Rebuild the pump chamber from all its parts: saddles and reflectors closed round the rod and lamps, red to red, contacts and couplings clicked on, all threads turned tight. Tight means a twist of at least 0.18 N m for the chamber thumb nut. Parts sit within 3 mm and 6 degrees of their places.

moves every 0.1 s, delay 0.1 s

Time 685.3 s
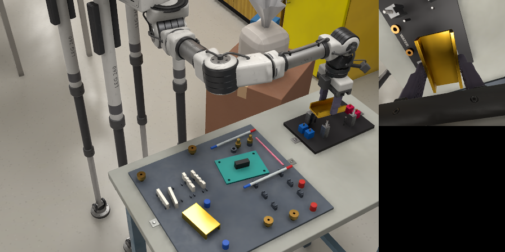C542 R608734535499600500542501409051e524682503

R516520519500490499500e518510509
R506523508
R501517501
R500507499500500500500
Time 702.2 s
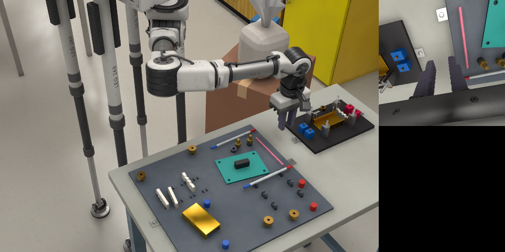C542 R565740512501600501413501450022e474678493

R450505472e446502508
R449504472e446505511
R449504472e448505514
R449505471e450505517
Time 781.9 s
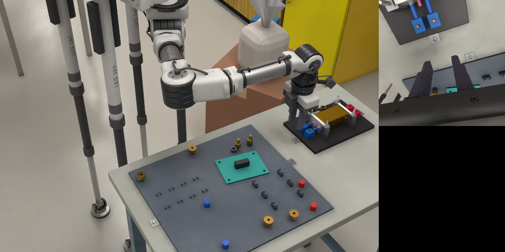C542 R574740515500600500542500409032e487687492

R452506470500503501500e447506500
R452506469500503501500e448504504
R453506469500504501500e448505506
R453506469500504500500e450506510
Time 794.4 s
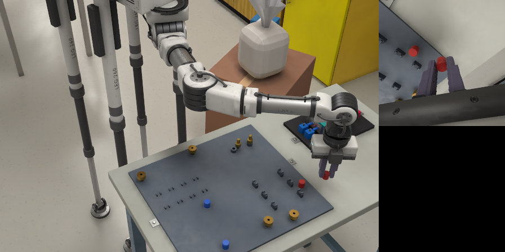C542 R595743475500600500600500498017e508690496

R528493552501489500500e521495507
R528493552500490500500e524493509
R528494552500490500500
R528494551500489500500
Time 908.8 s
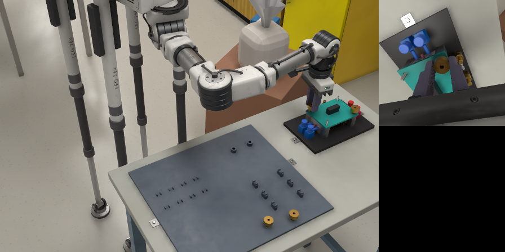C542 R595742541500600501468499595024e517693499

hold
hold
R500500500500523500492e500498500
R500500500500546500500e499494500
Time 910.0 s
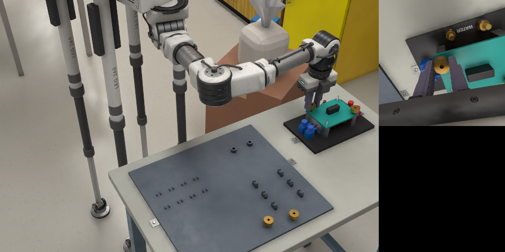C542 R595742541500600501597500525023e516688499

R501500500500559500500
R501500500500559500500e500492501
R501500500499559500500
R501500500499559500500e500491501
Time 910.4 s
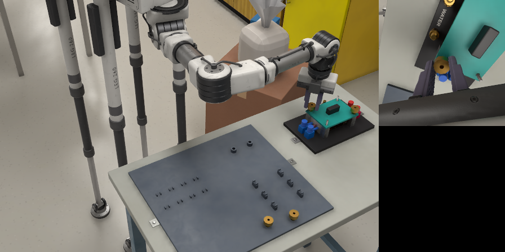C542 R595742541500600501584500445023e516685499

R501500500500559500500
R501500500500560499500e500493501
R501500500500560500500e499491501
R501500500500559500500
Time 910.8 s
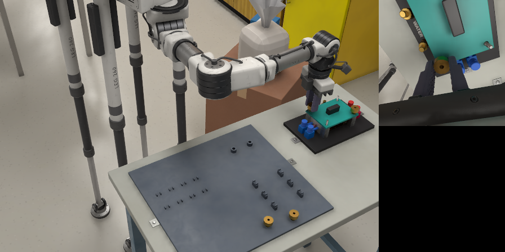C542 R595742541500600500515500401023e516682499

R501500500499559500500e501491502
R501500500499559500500
R501500499499559500500e500489502
R501500499499559500500
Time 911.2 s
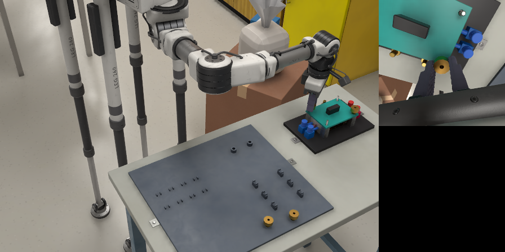C542 R595742541499600501438500422023e516679500

R501500499499559500500e500487503
R501500499499559500500
R501500499499559500500e500486504
R501500499500559500510
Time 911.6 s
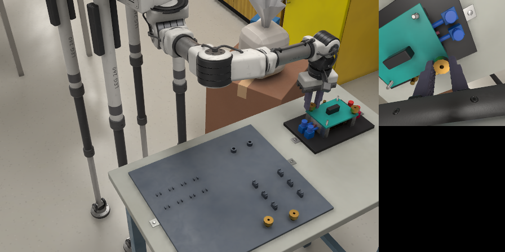C542 R595742542500600501400500493023e515675501

R501500499500559500500e500486504
R501500499499556500500
R500500499499536500500
R500500500500515500500
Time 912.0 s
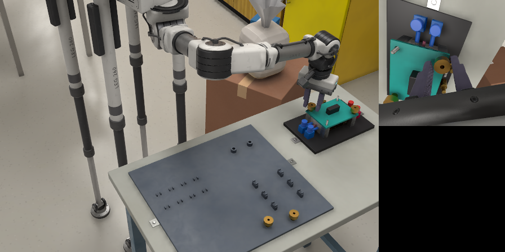C542 R595742541500600500425499566033e516670502

hold
R500500500
hold
hold
R500500500500477500500e500503499
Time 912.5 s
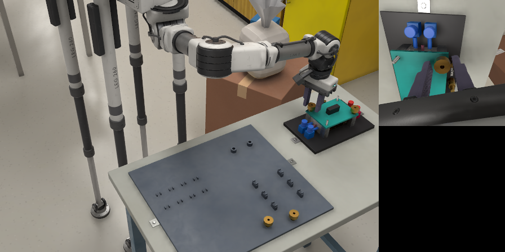C542 R595742541500600501429499570033e515670502

R500500500500453500500
R500500500500441500500e501512497
R500500500500441500500
R500500500500441500500e501510498
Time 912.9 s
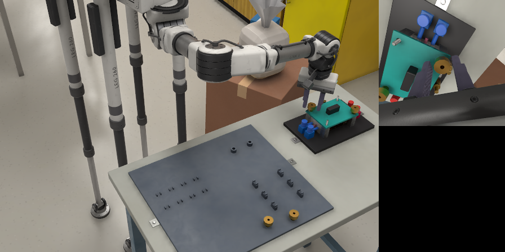C542 R595742541500600501401500515033e515674501

R500500500500441500500
R500500500500441500500e501509498
R500500500500441500500
R500500500499441500500e502509499
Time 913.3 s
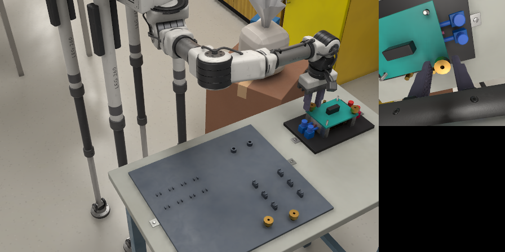C542 R595742541500600501422500438033e515679500

R500501500499441500500
R500501500500441500500e501508499
R500500500500441501500
R500499500500441500500e500506499
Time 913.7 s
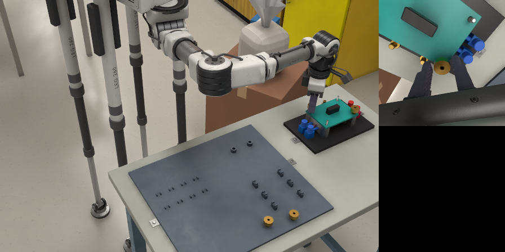C542 R595742541500600500493500400033e516682499

R500500500500441500500
R500500500500441500500e500507499
R500500500500441500500
R500500500500441500500e501505500
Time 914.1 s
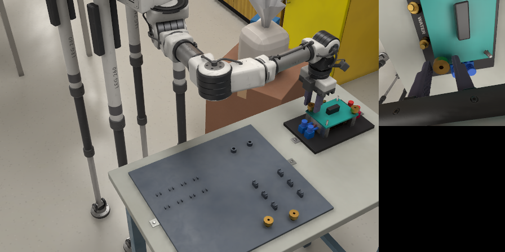C542 R595742541500600500569500428033e516686499

R500500500500441500500
R500500500499440500500e501504500
R500500500500440500500
R500501500500441500500e501505500
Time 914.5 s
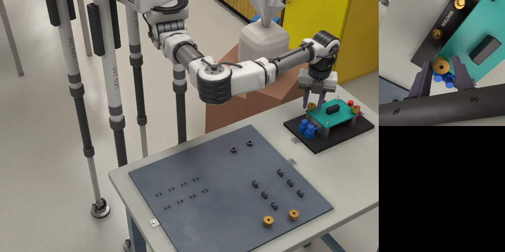C542 R595742541500600500600500503033e516688499

R500501500500441500500
R500500500500441500500e501504500
R500499501500441500500
R500500500500441500500e500502500
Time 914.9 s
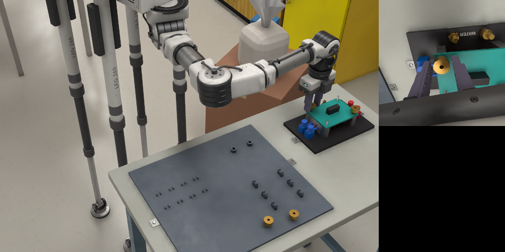C542 R595742541500600501565500576033e516690499

R500501500500441500481
R500500499500441500500e500502500
R500499500500445500500
R500500500500464500500
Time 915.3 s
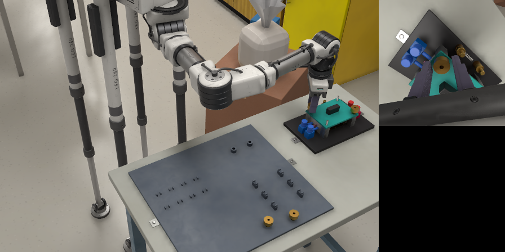C542 R595742541500600501488499599033e516692499

R500501501500485500500
hold
hold
hold
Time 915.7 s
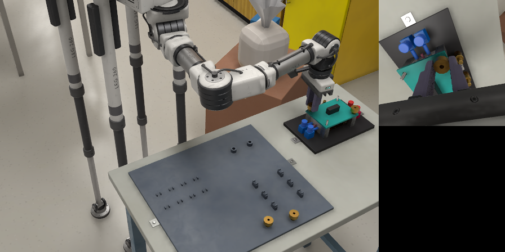C542 R595742541500600501467499594024e517692499

hold
R500501500500523500500e500498500
R500501500500546500500
R500501500500559500500e499494500
R500501500500559500500
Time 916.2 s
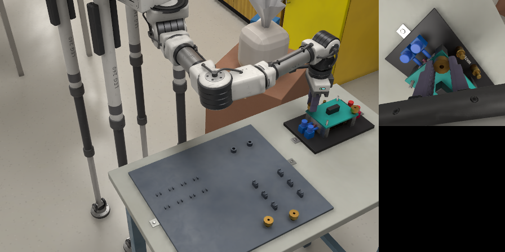C542 R595742541500600501517499599024e516691499

R500501500500559500500e499495500
R500501500500559500500
R500501500500559500500e499494500
R500501500500559500500
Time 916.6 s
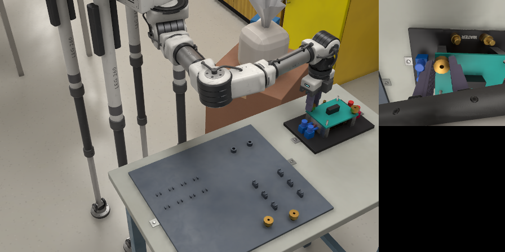C542 R595742541500600501584500554024e516689499

R500501500500560500500e499494500
R500501501500560500500
R501501501500559500500e501494501
R501501501500559500500
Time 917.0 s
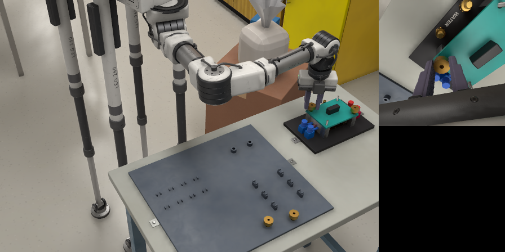C542 R595742541500600501597500474024e516687499

R501501500500559500500e500492501
R501501500500559500500
R501501500500559500500e499490501
R501500500500559500500
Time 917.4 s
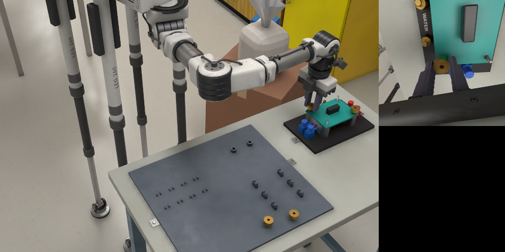C542 R595742541500600501546501411024e516684499

R501500500499559500500
R501500500499560500500e500493501
R501500500499560500500e500488502
R501500500499559500500
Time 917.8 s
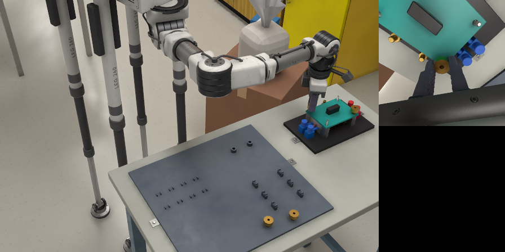C542 R595742541499600501465500406023e516681500

R501500500499559500500e500490502
R501500499499559500500
R501500499499559500500e501488503
R501500499500559500500
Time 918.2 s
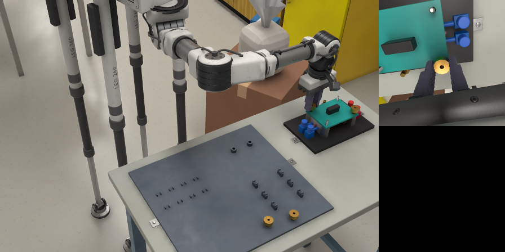C542 R595742541500600501407500462023e516678500

R501500500500559500500e499486503
R501500499500560500510
R501500499500560500500e500486504
R501500499500556500500
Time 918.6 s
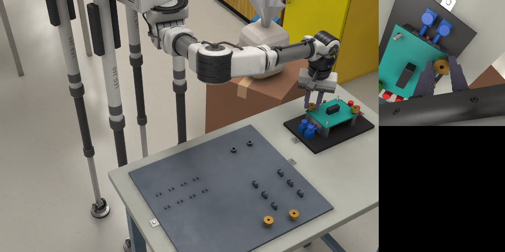C542 R595742541500600501410499544032e515673501

R500500500500536500500
hold
hold
hold
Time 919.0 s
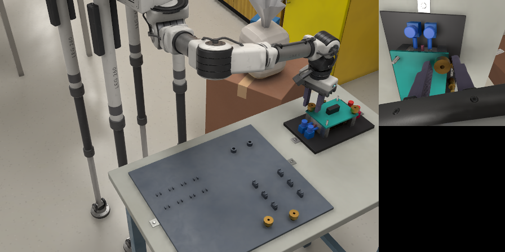C542 R595742541500600501428499570033e515671502

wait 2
R500500500500477500500e502503500
R500500500500454500500
R500500500500442500500e501511497
R500500500500442500500
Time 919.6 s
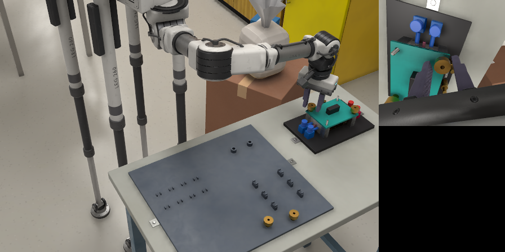C542 R595742541500600501407499536033e515674501

R500500500499441500500
R500501501500441500500e501511498
R500500500500441500500
R500500500500441500500e501508499
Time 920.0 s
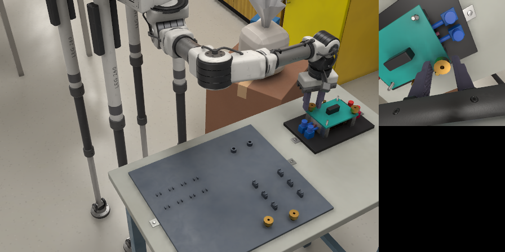C542 R595742541500600500411500455033e515678500

R500500500500441500500
R500500500500441500500e501508499
R500500500500441500500
R500500500499441500500e501508499
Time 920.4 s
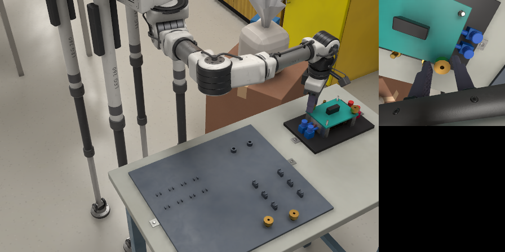C542 R595742541500600501473501404033e516682499

R500501500500441500500e500506499
R500500500500441500500
R500500500500441500500
R500500500499441500500e502507500
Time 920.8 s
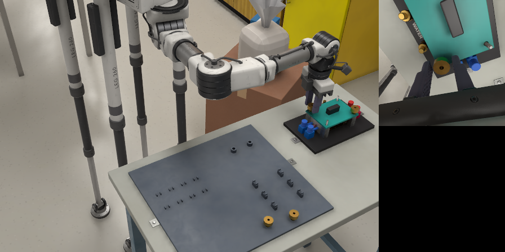C542 R595742541500600501553500415033e516686499

R500500500499441500500
R500500500500441500500e501504500
R500500500500440501500
R500500500500441500500e501504500
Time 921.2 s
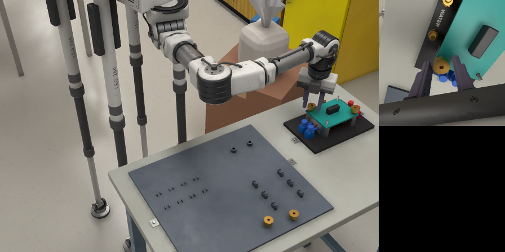C542 R595742541500600501598500481033e516688499

R500500501500441500500
R500500500500441500500e501505500
R500500500500441500500
R500500500500441500500e500502500
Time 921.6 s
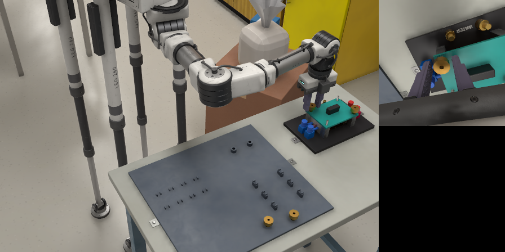C542 R595742541500600500580500560033e516690499

R500500500500441500500
R500500500500441500482e500502500
R500500500500441500500
R500500500500444500500
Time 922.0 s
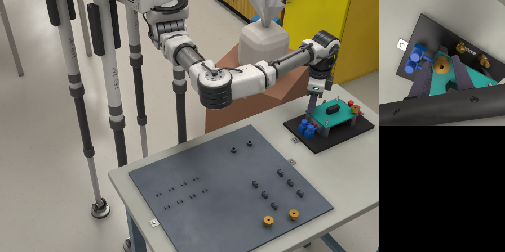C542 R595742541500600501509499600033e516692499

R500500500500464500500e500501500
R500500500500485500500
R500500500
hold
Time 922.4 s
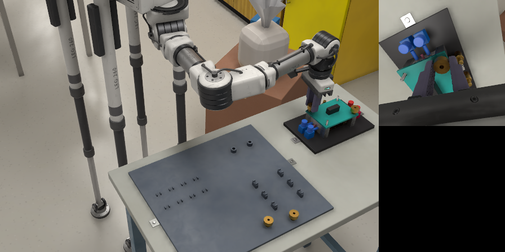C542 R595742541500600500467499594024e517692499

hold
hold
R500500500500523500500
R500500500500547500500e500498500
R500500500500559500500
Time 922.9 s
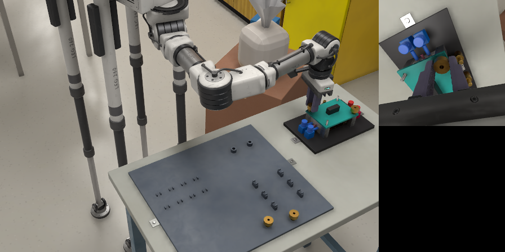C542 R595742541500600501487499599024e517692499

R500500500500559500500e499494500
R500500500500559500500
R500500500500559500500e499494500
R500500500500559500500
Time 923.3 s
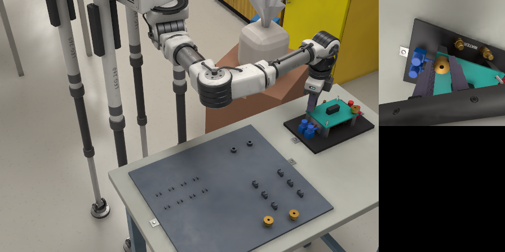C542 R595742541500600501564500577024e516690499

R500500500500559500500e499493500
R500500500500559500500
R500500500500559500500e499495500
R501500500500559500500
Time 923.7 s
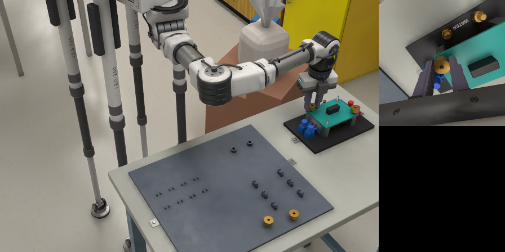C542 R595742541500600501600500505024e516688499

R501500500500559500500e501494501
R501500500500559500500
R501500500500559500500e500491501
R501500500500560500500
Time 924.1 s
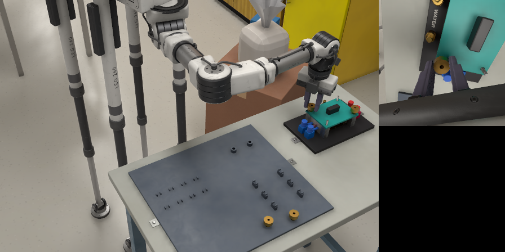C542 R595742541500600501571501429024e516686499

R501500500499560500500e501490502
R501500500499559500500
R501500500500559500500e501491502
R501500500500559500500
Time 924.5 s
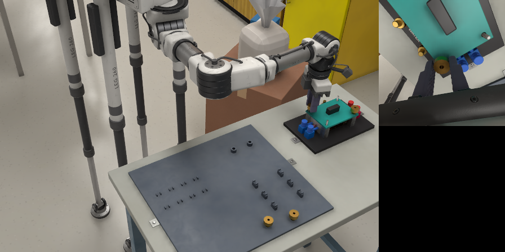C542 R595743541499600500495500400024e516683499

R501500500499559500500e500488502
R501500499499559500500
R501500499499559500500e500489502
R501500499500560500500
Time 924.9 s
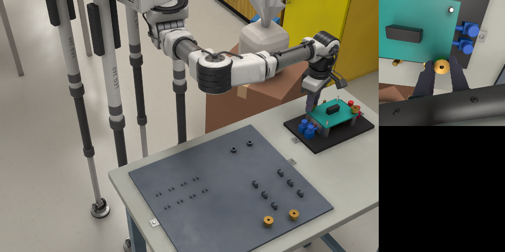C542 R595743541499600501423500436024e516679500

R501500499500560500500e500488503
R501500499499559500500
R501500499499559500510e500488503
R501500499500559500509e500488503
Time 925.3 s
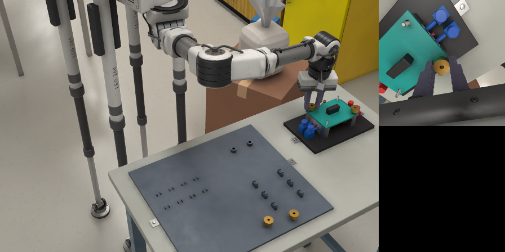C542 R595743542499600501401499514024e516675501

R501500499500555500500
R500500499499536500500
R500500499499515500500
R500500500500503500500
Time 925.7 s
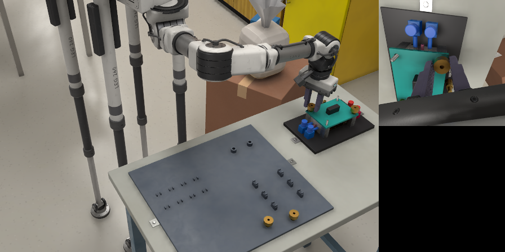C542 R595743541500600500428499569033e515672502

hold
hold
hold
R500500500500477500500e500503499
R500500500500454500500
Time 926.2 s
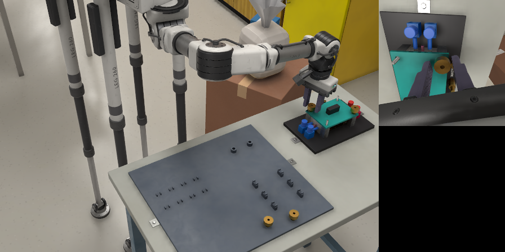C542 R595743541500600501427499569033e516672502

R500500500500441500500e500511497
R500500500500441500500
R500500500500441500500e501510498
R500500500500441500500
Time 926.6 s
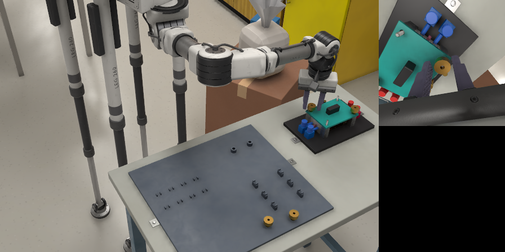C542 R595743541500600501400500495033e516677500

R500501500500441500500e500509498
R500501500500441500500
R500500500500440500500e501508499
R500500500500440500500
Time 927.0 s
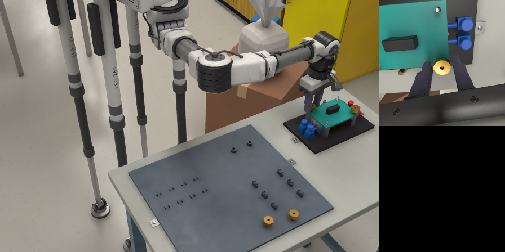C542 R595743541500600501436500423033e516681500

R500500500500441500500e500506499
R500500500499441500500
R500500500499441500500
R500500500500441500500e500507499
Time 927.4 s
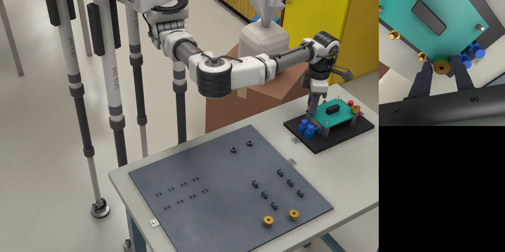C542 R595743541500600500514500401033e516685499

R500500500500441501500
R500500500500441500500e501504500
R500500501500441500500
R500500500500441500500
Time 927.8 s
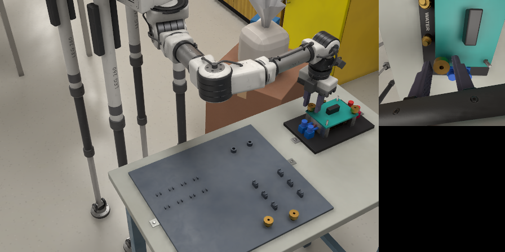C542 R595743541500600501583500444033e516687499

R500500500500440500500e501505500
R500500500500440500500
R500500500500441500500e501504500
R500500500500441500500
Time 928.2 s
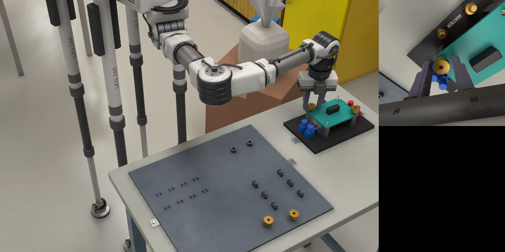C542 R595743541500600501597500524033e516690499

R500500500500441500500e500502500
R500500500500441500500
R500500500500441500500
R500500500500441500483e501504500
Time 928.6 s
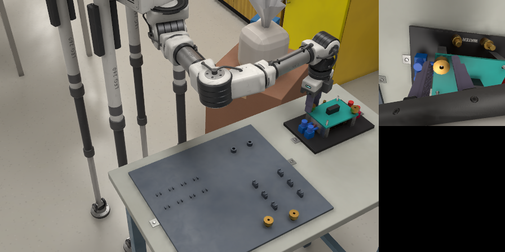C542 R595742541500600501548500588033e516692499

R500501500500441500500
R500500500500444500500e500500500
R500500500500464500500
R500500500500485500500
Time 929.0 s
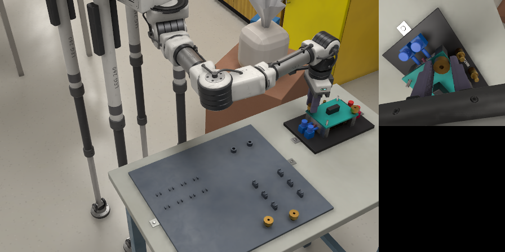C542 R595743541500600500471499596024e517692499

hold
hold
R500500500500501500504
hold
